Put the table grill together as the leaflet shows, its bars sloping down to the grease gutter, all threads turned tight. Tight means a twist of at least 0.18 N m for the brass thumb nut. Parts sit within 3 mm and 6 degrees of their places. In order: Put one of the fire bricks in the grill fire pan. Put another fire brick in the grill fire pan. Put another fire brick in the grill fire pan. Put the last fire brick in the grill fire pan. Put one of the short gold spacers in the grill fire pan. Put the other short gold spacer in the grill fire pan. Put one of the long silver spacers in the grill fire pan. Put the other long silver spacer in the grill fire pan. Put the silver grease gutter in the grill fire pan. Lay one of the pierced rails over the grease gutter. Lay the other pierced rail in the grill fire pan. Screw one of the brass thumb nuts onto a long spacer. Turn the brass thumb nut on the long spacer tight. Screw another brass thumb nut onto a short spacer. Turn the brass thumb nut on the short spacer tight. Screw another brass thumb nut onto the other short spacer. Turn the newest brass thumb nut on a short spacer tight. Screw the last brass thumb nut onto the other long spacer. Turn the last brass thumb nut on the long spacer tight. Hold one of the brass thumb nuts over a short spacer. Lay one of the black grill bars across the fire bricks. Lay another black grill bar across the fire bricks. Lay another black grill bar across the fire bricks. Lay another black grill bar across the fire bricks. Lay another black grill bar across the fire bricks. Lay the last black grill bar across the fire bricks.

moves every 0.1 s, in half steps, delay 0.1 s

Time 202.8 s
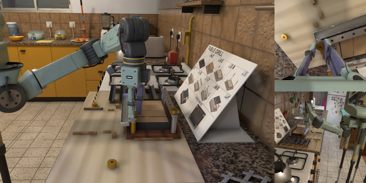C520 R499573414500600500551499586023e457541488

R499500502499626502500e502506501
R499500502499628502500e496494503
R499500502499628502500e502504501
R499500502499626502500e496496503
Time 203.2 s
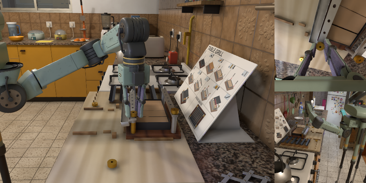C520 R499573414500600500599500514023e457541488

R499500502499630502500e502506501
R499500502500628500500e496496503
R501500503500626500500e502504501
R501500503499626502500e497496501
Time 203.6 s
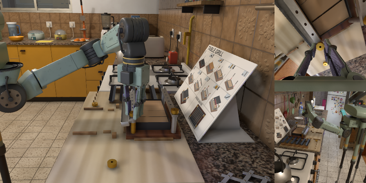C520 R499573414500600500572500431023e457541489

R501500503499628502500e502506501
R501500503500628500500e497496501
R501500503500626500500e502504501
R502500501498626499500e502506501
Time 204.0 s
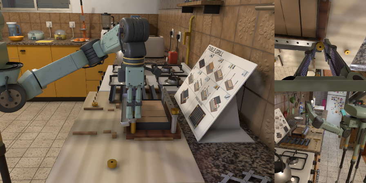C520 R499573414500600500490500400023e457541488

R502500501498618499500e500502500
R502500501498578499500
R502500501500524500510
R502500501500456500500e492484503
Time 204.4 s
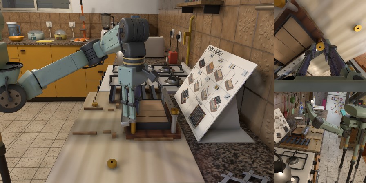C520 R499573414500600500439500420023e457541488

R502500501500412500500
R502500501500428500500
R502500501500464500500
Re495492502
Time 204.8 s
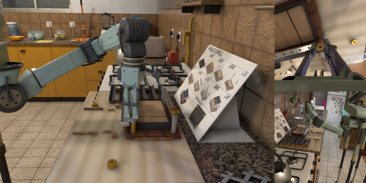C520 R499573414500600500478500402025e455538489

hold
hold
hold
R500500500500450500500
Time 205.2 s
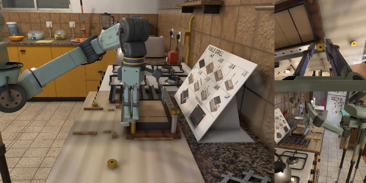C520 R499573414500600500479500402033e455537489

R500500500500400500500e481466501
R499500502500376500500e481466501
R500498500500372500500e489480499
R500500500500372500500e502502501
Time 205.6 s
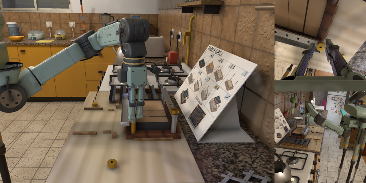C520 R499573414500600500553500415033e452532489

R500500500500370500500
R498500499500372500500e502504501
R498500499502374501500e503506499
R501502498500372500500e505508498
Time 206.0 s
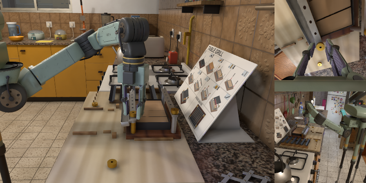C520 R498573414500600500599500490033e452532489

R501500498500374500500
R500498500500374500500e498496499
R500498500500372500500e503504499
R500502500500374500500
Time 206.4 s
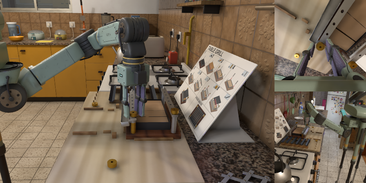C520 R499573414500600500571500571033e452532489

R500502500500370500500e503504499
R500498500500370500500
R502500501499372502500e504508500
R502500501500372500500e504506500
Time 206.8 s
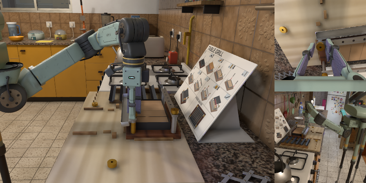C520 R499573414500600500488500599033e452532489

R500502500500374500500e504506500
R500500500500372500500e498496499
R500498500500372500500e496494498
R500498500500374500500e496494498
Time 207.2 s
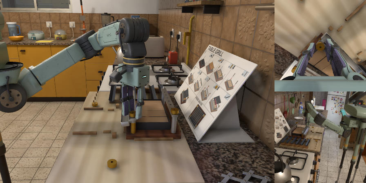C520 R499573414500600500415500552033e452532489

R500500500500382500482e500498500
R500502500500420500500
R500500500500468500500
hold
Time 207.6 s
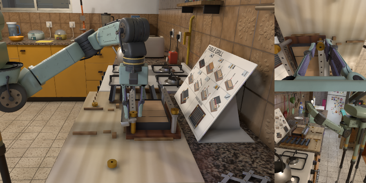C520 R499573414500600500400500498024e452531489

R499500502500500500500
hold
R500500500500508500500
R500500500499550502500
